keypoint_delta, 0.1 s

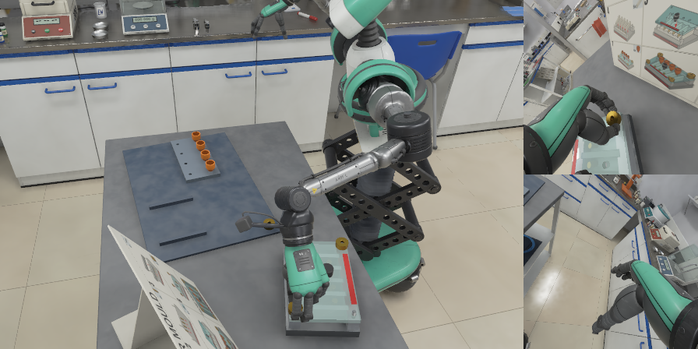R 47 638 1676, 0 100 0, -100 0 2, 96, tips 15 -12 123, 21 106 124, 4 106 125, -13 107 122, -28 104 102. L 88 768 560, 0 100 0, -26 0 96, 20, tips 15 -30 124, 24 -65 125, 7 -66 125, -10 -41 58, -19 -35 59. Base. Camera 844, 2 61 79, 100 -3 0

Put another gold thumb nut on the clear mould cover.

R500500500 L500500499504501487495501517t501480493i498509497m499510496r500500500l501500500
